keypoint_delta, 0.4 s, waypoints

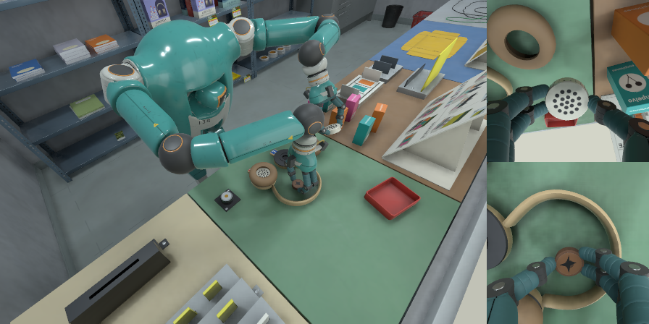R 116 551 404, 0 100 -1, 52 0 -85, 27, tips 0 -22 145, 12 21 146, -12 22 146. L 246 480 570, 32 86 -39, 87 -10 48, 43, tips 0 31 145, 12 -30 146, -12 -29 146. Base. Camera 578, -7 74 67, 100 10 0

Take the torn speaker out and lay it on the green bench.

R500505501496500506503500494t500496500i500504500m500504500 L500500500487501493513498507t500464484i500528490m500529489
